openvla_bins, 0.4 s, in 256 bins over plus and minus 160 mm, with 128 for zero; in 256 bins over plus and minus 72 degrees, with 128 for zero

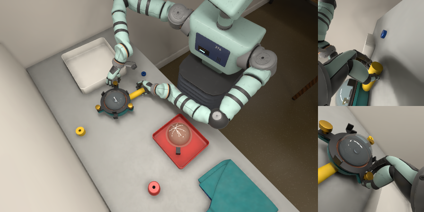R -238 -125 1085, -1 46 89, -76 57 -30, 27, tips 12 19 105, 18 59 105, 3 59 105. L -102 -87 1137, -54 41 73, 56 83 -5, 25, tips 12 -20 104, 17 -58 105, 2 -58 105. Base. Camera 979, 1 -48 -88

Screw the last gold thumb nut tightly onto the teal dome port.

128 128 129 128 95 66 106 128 129 128 128 127 128 128 128 128 128 128 128 128 128 128 33 128 128 128 128 128 128 128 128 128 128 128 128
